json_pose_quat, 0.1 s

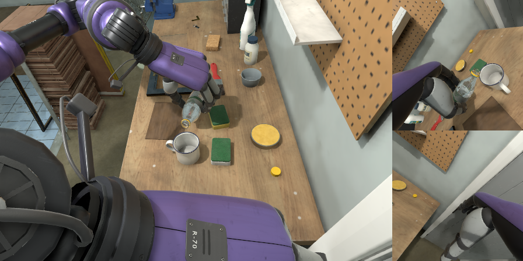R 761 -76 301, 0 0 -100, 100 0 0, 168, tips 26 -18 216, 37 182 218, 7 183 219, -22 184 213, -49 181 180. L 690 461 111, 6 21 -98, -98 19 -2, 53, tips 27 -41 218, 41 -120 219, 11 -120 219, -17 -75 98, -39 -73 89. Camera 747 -154 724, -6 63 -78, 100 1 -7
{"right": {"position": [0.761, -0.076, 0.301], "rotation": [0.001, 0.707, 0.707, -0.001], "gripper": 0.168, "thumb": [0.026, -0.018, 0.216], "index": [0.037, 0.182, 0.218], "middle": [0.007, 0.183, 0.219], "ring": [-0.022, 0.184, 0.213], "little": [-0.049, 0.181, 0.180]}, "left": {"position": [0.690, 0.461, 0.111], "rotation": [0.093, -0.634, 0.765, 0.062], "gripper": 0.053, "thumb": [0.027, -0.041, 0.218], "index": [0.041, -0.120, 0.219], "middle": [0.011, -0.120, 0.219], "ring": [-0.017, -0.075, 0.098], "little": [-0.039, -0.073, 0.089]}}

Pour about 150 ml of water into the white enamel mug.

{"right": {"rotation": [0.001, 0.707, 0.707, 0.000]}, "left": {"position": [0.690, 0.460, 0.109], "rotation": [0.120, -0.631, 0.762, 0.088], "gripper": 0.038, "thumb": [0.029, -0.074, 0.210], "index": [0.039, -0.104, 0.215], "middle": [0.010, -0.104, 0.214], "ring": [-0.018, -0.075, 0.098], "little": [-0.038, -0.073, 0.089]}}
